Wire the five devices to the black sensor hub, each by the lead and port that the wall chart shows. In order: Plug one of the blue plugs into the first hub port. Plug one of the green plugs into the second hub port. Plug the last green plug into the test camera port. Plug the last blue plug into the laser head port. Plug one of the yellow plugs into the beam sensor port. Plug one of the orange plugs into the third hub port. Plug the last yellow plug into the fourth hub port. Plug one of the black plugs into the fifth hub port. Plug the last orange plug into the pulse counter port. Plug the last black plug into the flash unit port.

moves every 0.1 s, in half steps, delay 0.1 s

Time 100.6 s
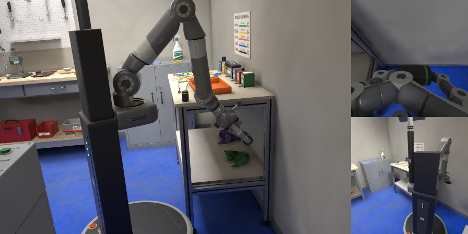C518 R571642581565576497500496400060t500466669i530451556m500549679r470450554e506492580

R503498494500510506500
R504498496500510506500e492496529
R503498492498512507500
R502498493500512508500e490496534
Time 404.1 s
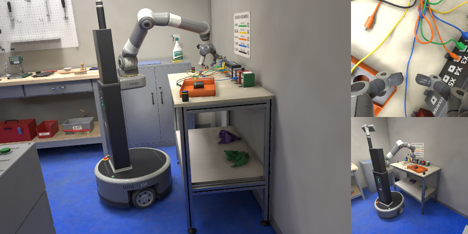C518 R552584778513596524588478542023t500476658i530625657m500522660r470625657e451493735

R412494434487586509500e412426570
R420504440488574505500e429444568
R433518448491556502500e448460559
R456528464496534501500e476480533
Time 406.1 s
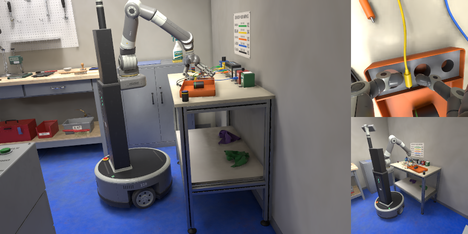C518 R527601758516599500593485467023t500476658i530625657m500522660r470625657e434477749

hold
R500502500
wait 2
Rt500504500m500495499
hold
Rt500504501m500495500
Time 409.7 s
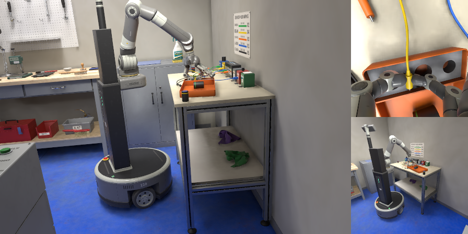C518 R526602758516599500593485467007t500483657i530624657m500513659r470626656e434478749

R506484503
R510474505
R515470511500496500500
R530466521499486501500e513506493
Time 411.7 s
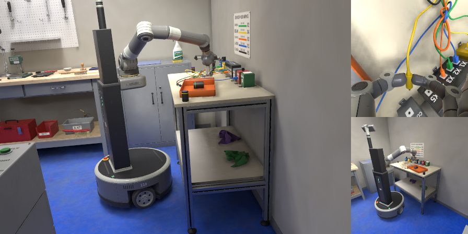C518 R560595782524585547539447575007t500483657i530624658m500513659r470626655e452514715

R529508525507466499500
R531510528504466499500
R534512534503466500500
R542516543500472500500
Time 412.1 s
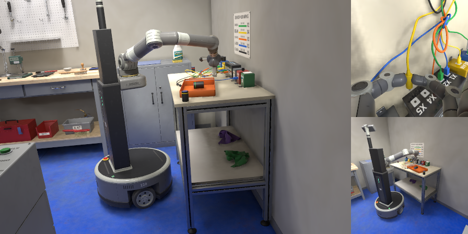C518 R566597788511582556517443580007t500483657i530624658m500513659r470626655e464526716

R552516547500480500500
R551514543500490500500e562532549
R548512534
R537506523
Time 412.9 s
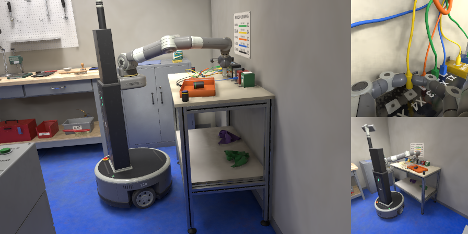C518 R582601801503582557506443582007t500483657i530624658m500513659r470626655e485536734

hold
hold
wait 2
R503498500
R508496500501502499500
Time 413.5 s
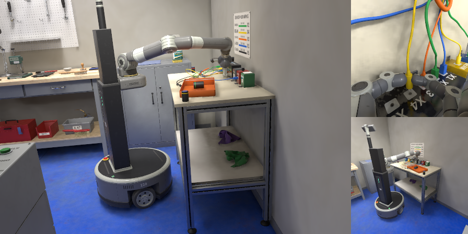C518 R583601801503582557506443582007t500483657i530624658m500513659r470626655e486536735

R510498502
R508500500
R508500500
R508500500
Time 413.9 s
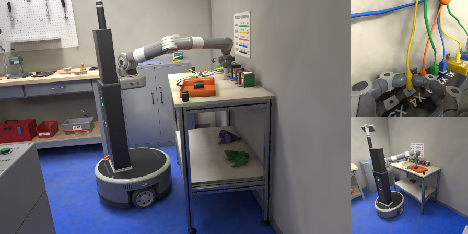C518 R585601801504582557506442581007t500483657i530624658m500513659r470626655e487537736

R506500500
R506500500
R510498499
R511500500
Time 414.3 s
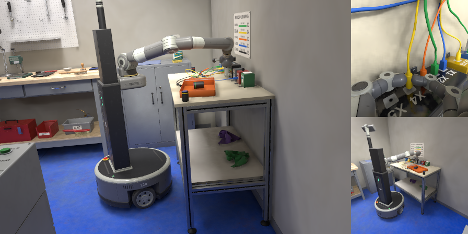C518 R586601801504582558506442581007t500483657i530624658m500513659r470626655e488538737

R511500500
R513500499
R513500499
R514500501
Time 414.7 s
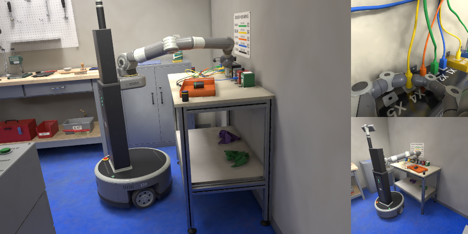C518 R587601801504582558506442581007t500483657i530624658m500513659r470626655e489538739

R513500499
R510500499
hold
hold
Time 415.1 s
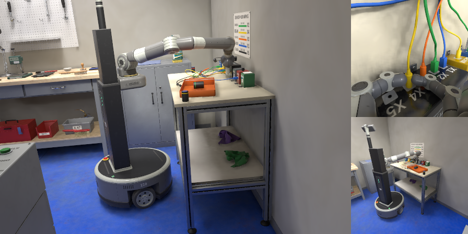C518 R588601801504582558506442581006t500483657i530624658m500513659r470626655e490539740

R504500499t500509495i500502498m500486492
R501498499t500499500i500501500m500499500
Rt500498500m500501500
Rt500497500m500502500
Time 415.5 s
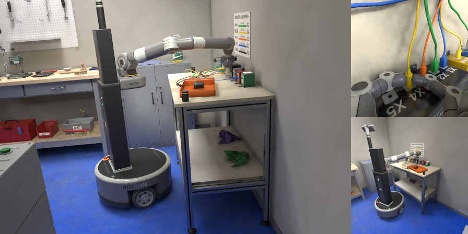C518 R588601801504582558506442581008t500482657i530624658m500514659r470626655e489538739

R500494497t500497499i500501500m500503499
R498486491t500495501m500507500
R496476484r500499501
R496470481t500498501
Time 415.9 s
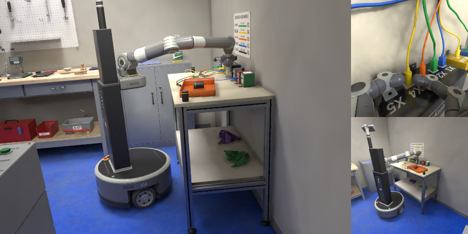C518 R588599800504582557506442581015t500478657i530624657m500517659r470626655e489537739

R494466479
R490464474
R483460467e482486481
R475454461
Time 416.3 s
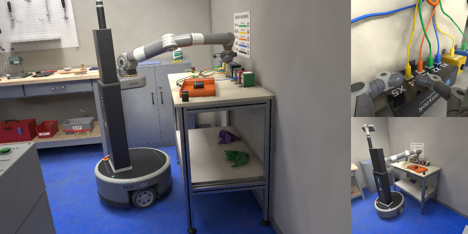C518 R587592795504582557506442582022t500476658i530624657m500522660r470625656e487533738

R455452449
R439450440
R436456439
R440468449
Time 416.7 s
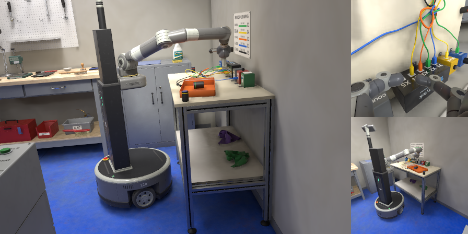C518 R578581784505582557506443582022t500476658i530624657m500522660r470625656e477526729

R453480464
R467486476
R485492489
hold
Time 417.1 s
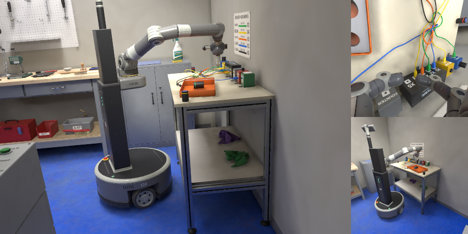C518 R567576775505582557506442582022t500476658i530624657m500522660r470625656e466520721

R500500500
hold
hold
R499502501
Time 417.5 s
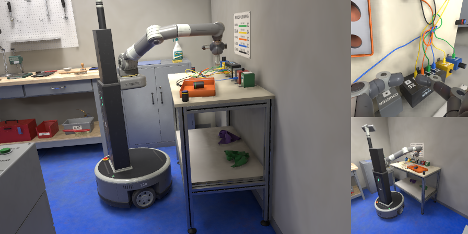C518 R566575775504582558506442581022t500476658i530624657m500522660r470625656e466520721

R499506501500502503500
R498508504497504506500
R495512507494508505500
R493516510493510507500
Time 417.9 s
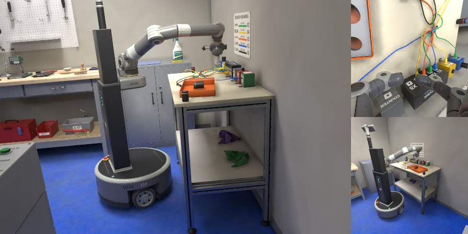C518 R566577775503583556510444582022t500476658i530624657m500522660r470625656e466520722

R491520508493512510500e499478514
R491526508491514511500e499472520
R488530508488516514500e498472521
R484530504485520514500e496468522
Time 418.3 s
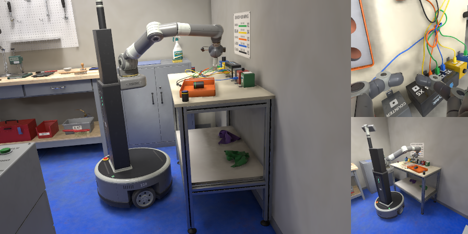C518 R564582777502586550522451584022t500476658i530624657m500522660r470625656e466516724

R483534499485524514500e492464524
R479536495485528514500e492462527
R478536491484530515500e490460531
R474536483484534515500e489456535
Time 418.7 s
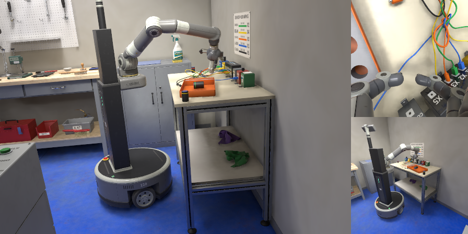C518 R560590776501592540544464582022t500476658i530624657m500522660r470625656e464508730

R473536476482538513500e486454538
R469534466481542512500e483454538
R466530460481546512500e480454540
R462526453483550511500e477454543
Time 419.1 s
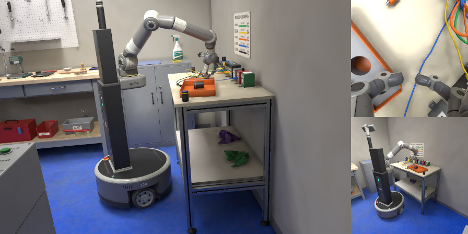C518 R554598770501596527571480568021t500477657i530624657m500522660r470625656e461498738

R460524442483554508500t500496502e471454543
R453522429483556505500t500491506e469456543
R452520430486558502500t500489507e466458543
R449512422486562499500t500496502m500495500e463460542
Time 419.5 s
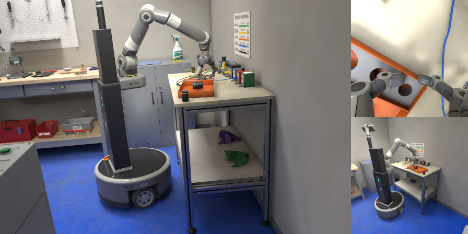C518 R545602758505599513594490534026t500478657i530624657m500527660r470625656e456488748

R444508413487566498500t500501500i500499501m500493498r500498502e460462542
R438504410489570497500t500508497i500494505m500481493r500493506e460466539
R438496418492570494500t500515493i500493506m500470485r500493506e459468541
R438488430493570490500t500519490i500492506m500462479r500492506e457470542
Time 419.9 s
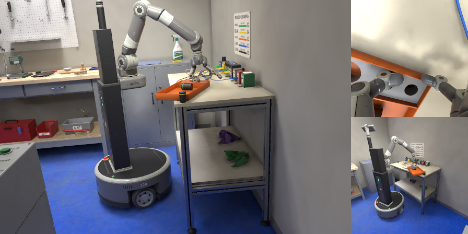C518 R535601741512599500599488488033t500477657i530621660m500533662r470621660e447479758

R439482437496570487500i500492506r500492506e454470542
R438480445498570486500i500492506r500492506e454474542
R440480452498568486500t500515491i500492505m500472483r500492505e456478541
R442482458499564484500t500513493i500492505m500479488r500492505e456480538
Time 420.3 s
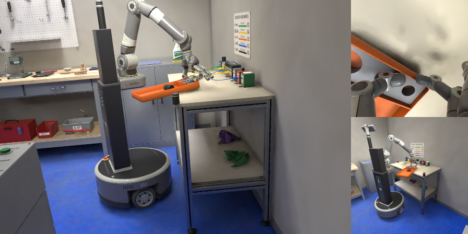C518 R521598726520597489580477444018t500481656i530612667m500522659r470612667e436473766

R443484462501560483500t500509495i500492505m500484491r500492505e458482534
R443488468503558483500t500505497i500492505m500488494r500492505e462486530
R447490472503556483500t500502499i500492504m500492496r500492505
R453494475505552485500t500501500i500494503m500495497r500493503
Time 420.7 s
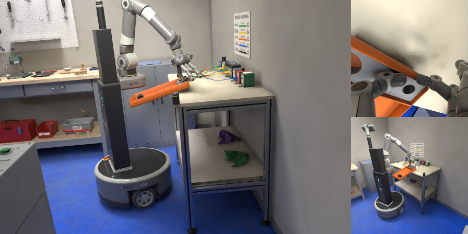C518 R509593717527594480546469417018t500482656i530602673m500523660r470602673e426469774

R457496480506548483500t500499501i500495502m500496498r500496502
R461500481505544485500t500499501m500496498r500499500
R465500486506540486500t500499500i500501499m500493497r500501499
R471500489506536486500t500501500i500501499m500490496
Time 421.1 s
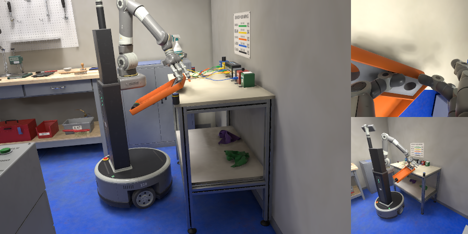C518 R499591712532591474516468406025t500480657i530596676m500528661r470597675e418467778

R475502491505534487500t500502499m500489495r500499500
R479502489503526492500i500499501m500495498
R486504491500520494500t500496503i500522486m500503503r500522486
R493504493499514496500t500494503r500523486
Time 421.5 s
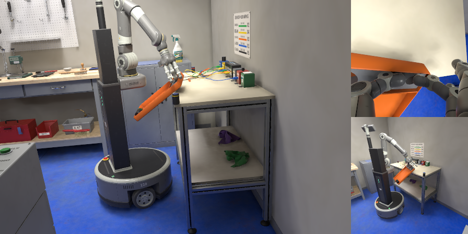C518 R493590711534590472493473404013t500480656i530598675m500517657r470597675e413466782

R497506494500508497500t500494503i500519487
R502506496500506500500t500495503i500509494r500510493
Ri500505497m500501500r500507494
Rt500496502i500505496
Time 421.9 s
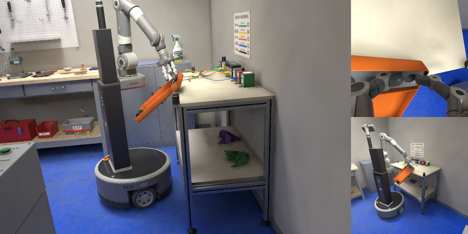C518 R492590710535589471487474404022t500476658i530621660m500521660r470622659e412466782

hold
Ri500502498r500503497
Rt500497501r500503497
Rr500503497
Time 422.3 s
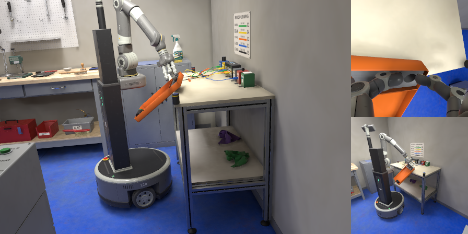C518 R492590710535589470486474405023t500476658i530625657m500522660r470620661e412466782

hold
Rr500503497
Rr500503497
Rr500503497
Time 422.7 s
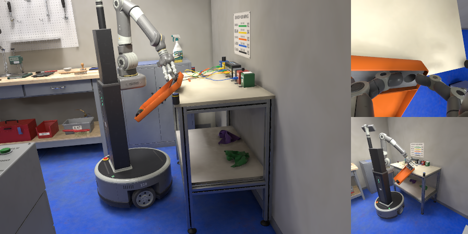C518 R492590710535589470486474405023t500476658i530625657m500522660r470617663e412466782

Rt500498501
Rr500505496
hold
Rt500498502
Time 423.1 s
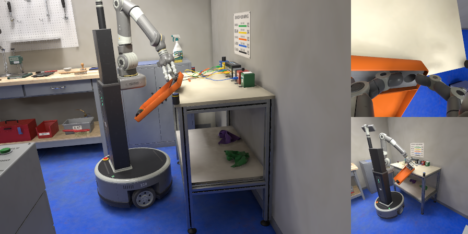C518 R492590710535589470486474405023t500476658i530625657m500522660r470617664e412466782

Rr500505496
Rr500505496
hold
hold
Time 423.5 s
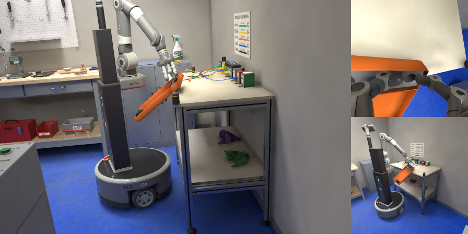C518 R492590710535589470486474405022t500476658i530625657m500522660r470623658e412466782

Rt500498501r500502498
hold
hold
hold
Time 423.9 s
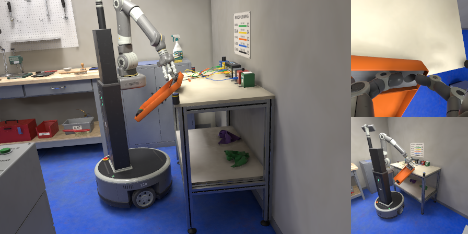C518 R492590710535589470486474405022t500476658i530625657m500522660r470623659e412466782

Rr500503497
hold
hold
hold
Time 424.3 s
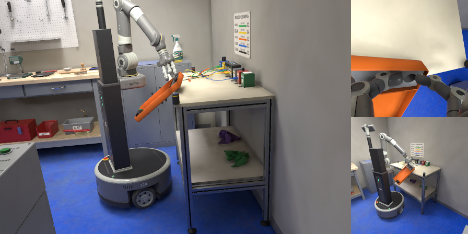C518 R492590710535589470486474405022t500476658i530625657m500522660r470623659e412466782

hold
hold
hold
hold
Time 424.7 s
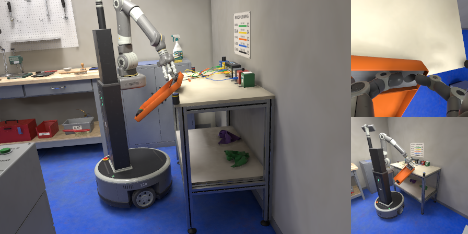C518 R492590710535589470486474405022t500476658i530625657m500522660r470622659e412466782

hold
hold
Rt500499500
hold
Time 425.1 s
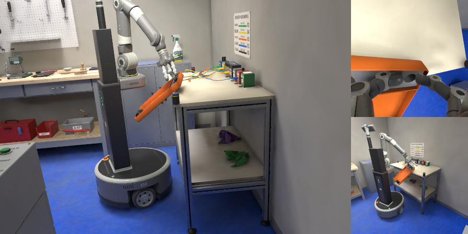C518 R492590710535589470486474405022t500476658i530625657m500522660r470622659e412466782

hold
Rt500498501
hold
hold
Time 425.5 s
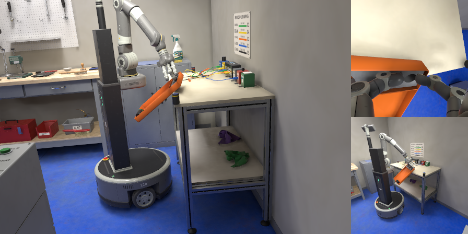C518 R492590710535589470486474405022t500476657i530625657m500522660r470622659e412466782

hold
R507506502497498503500
R510504502
R513502505497496503500
